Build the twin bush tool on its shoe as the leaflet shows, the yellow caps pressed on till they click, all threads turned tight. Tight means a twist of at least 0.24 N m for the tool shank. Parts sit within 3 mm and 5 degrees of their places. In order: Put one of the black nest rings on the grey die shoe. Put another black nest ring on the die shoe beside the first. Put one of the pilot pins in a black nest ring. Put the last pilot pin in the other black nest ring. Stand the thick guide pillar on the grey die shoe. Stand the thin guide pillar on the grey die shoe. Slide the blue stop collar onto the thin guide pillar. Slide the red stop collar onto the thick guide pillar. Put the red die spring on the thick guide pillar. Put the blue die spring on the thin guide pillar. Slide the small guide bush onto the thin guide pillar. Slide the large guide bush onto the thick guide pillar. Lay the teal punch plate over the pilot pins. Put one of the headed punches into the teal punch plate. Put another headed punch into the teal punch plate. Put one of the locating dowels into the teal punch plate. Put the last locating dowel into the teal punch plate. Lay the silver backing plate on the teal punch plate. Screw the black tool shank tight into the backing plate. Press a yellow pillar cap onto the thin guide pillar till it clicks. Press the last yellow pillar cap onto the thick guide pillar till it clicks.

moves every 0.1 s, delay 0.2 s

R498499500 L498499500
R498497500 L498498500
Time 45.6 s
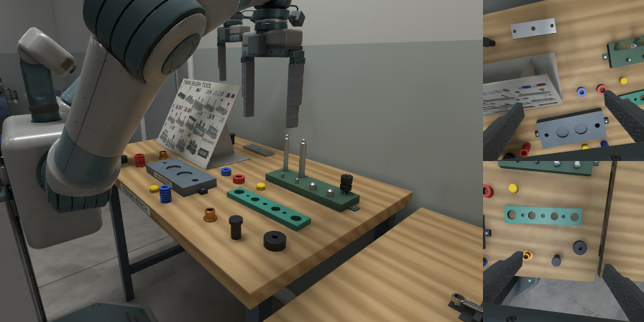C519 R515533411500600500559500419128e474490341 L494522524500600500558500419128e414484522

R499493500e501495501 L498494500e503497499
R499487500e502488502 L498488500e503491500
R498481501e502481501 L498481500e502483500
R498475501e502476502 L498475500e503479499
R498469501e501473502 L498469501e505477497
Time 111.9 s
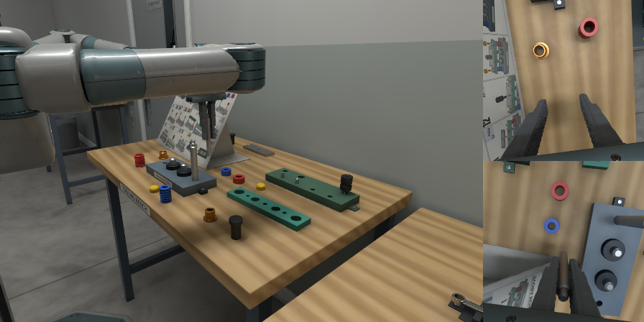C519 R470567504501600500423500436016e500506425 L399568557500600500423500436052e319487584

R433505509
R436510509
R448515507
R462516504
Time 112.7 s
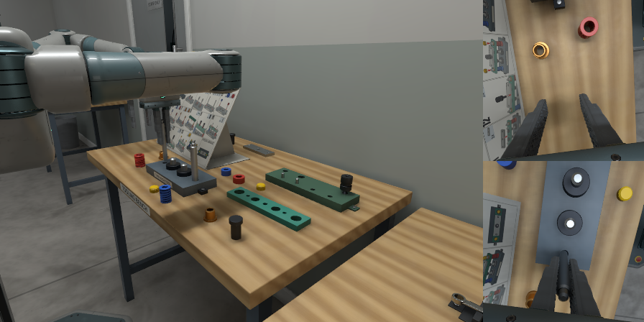C519 R432574511501600499423500436016e487509447 L399568557500600500423500436052e320487584

hold
hold
R500502499
R500505499501501500500
R500508499
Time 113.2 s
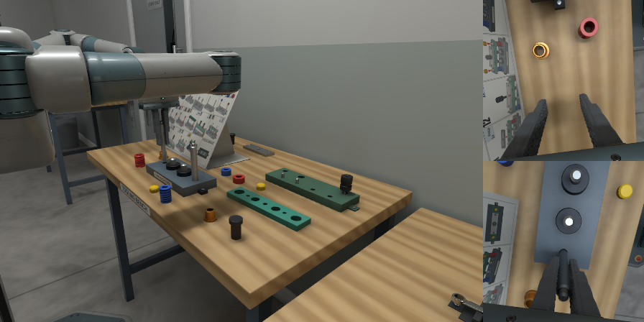C519 R431574511500600500423500436016e487509447 L399568557500600500423500436052e320487584

R500509498
R500513498500500500500
R500517499
R500517499
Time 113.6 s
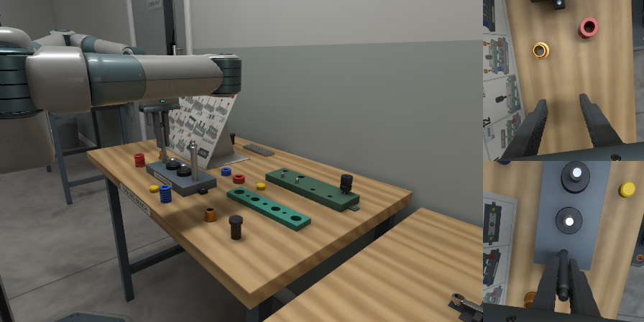C519 R431577511500600500422500437016e487511447 L399568557500600500423500436052e320487584

R500512499
R500506499
hold
hold
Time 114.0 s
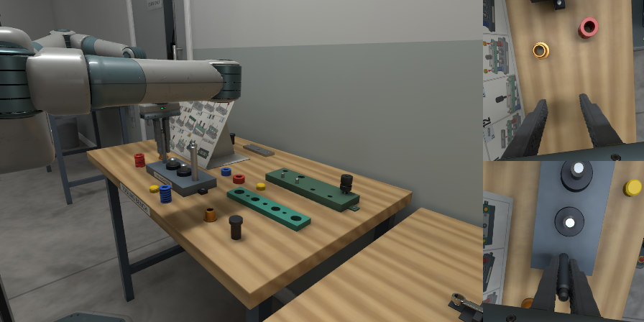C519 R431582511500600500423500437016e487515447 L399568557500600500423500436052e320487584

hold
R500499499
hold
hold
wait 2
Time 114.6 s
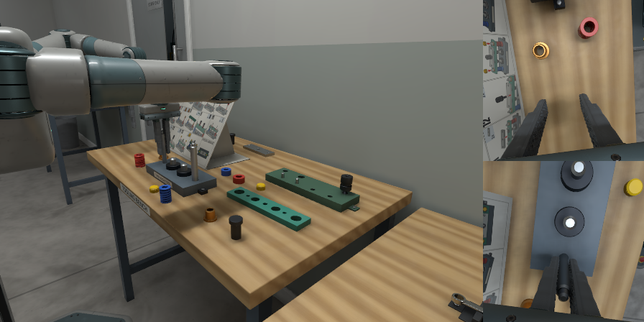C519 R431583511500600500423500437016e487515447 L399568557500600500423500436052e320487584

hold
hold
hold
R500498499500500500513
R500499499
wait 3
R499493498
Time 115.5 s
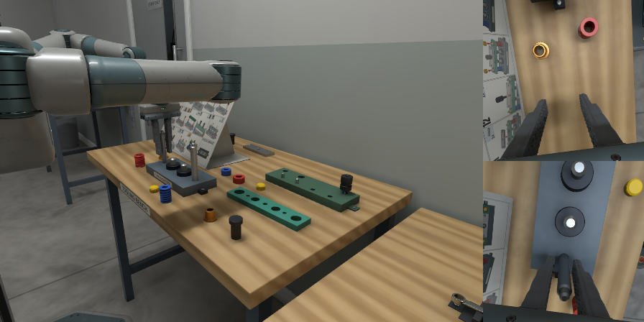C519 R431583511500600500422500437029e487515447 L399568557500600500423500436052e320487584

R499482498
R500465499
R500447499
R501435498
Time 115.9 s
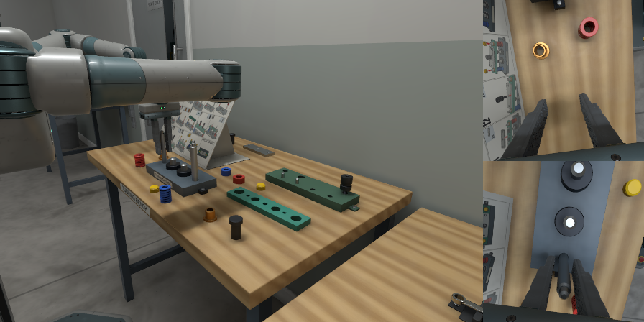C519 R431581511500600500423500437029e487514447 L399568557500600500423500436052e320487584

R502430498
R515449495
R535480492500500500524
R552511489
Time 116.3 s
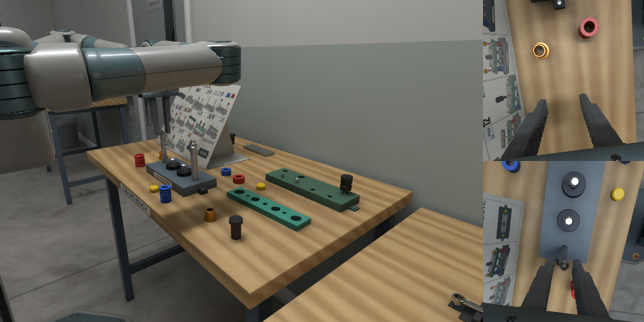C519 R432562511500600500422500437029e487502447 L399568557500600500423500436052e320487584

R561528487
R562534487
R560536487
R559536487
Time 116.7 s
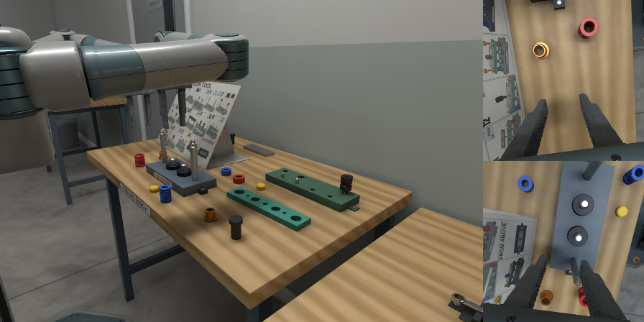C519 R446560508500600500422500437053e493502438 L399568557500600500423500436052e320487584

R559537487
R559538487
R557541488
R550538489
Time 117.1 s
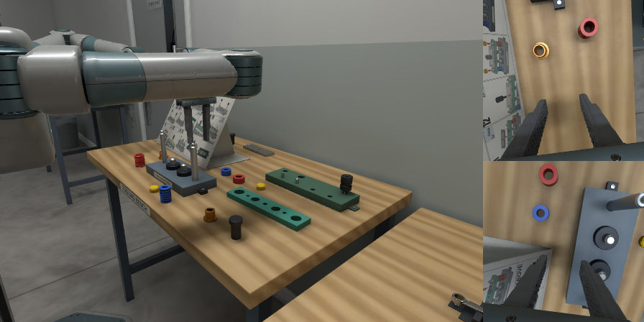C519 R466572504500600500423499437053e499510426 L399568557500600500423500436052e319487584

R539532491
R526521494
hold
hold
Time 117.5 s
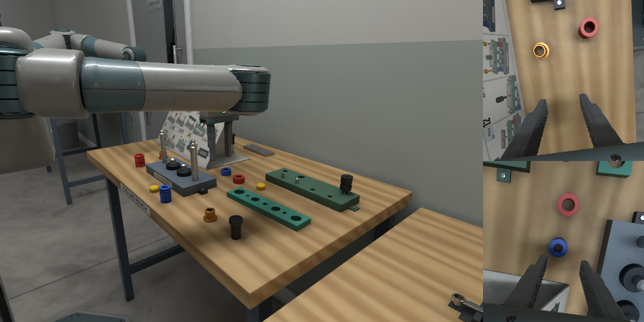C519 R484585501499600500423499437053e502517418 L399568557500600500423500436052e319487584

hold
R500500499
R500504499
R500510499
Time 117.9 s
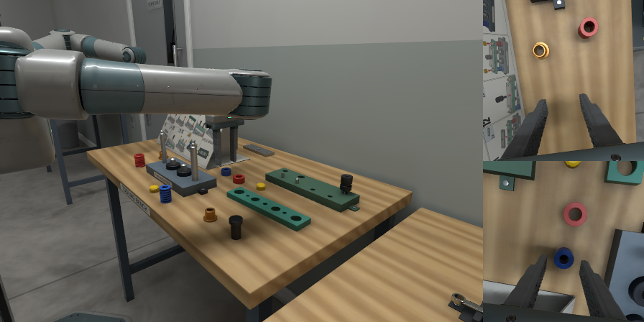C519 R487588500500600500423500437053e503519417 L399568557500600500423500436052e319487584

R500517498
R500521498
R500520499
R499516499
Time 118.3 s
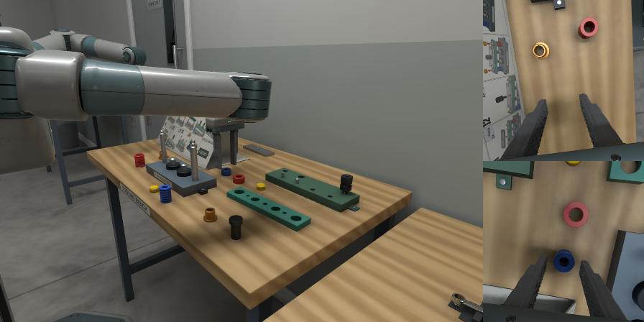C519 R487592500500600500422500437053e502521417 L399568557500600500423500436052e319487584

R499509499
R499504499
hold
R500499499501500500460
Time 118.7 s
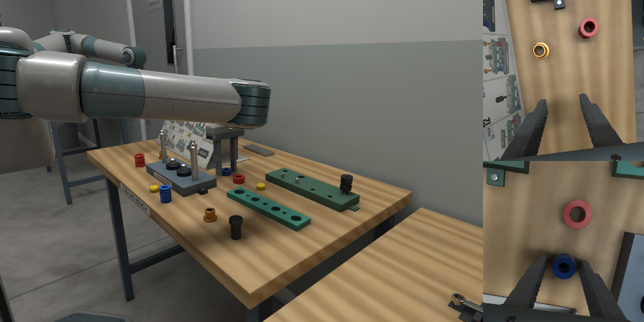C519 R487598500500600500422500437053e502524417 L399568557500600500423500436052e319487584

R500499499501500500460
R500499499500500500462
hold
hold
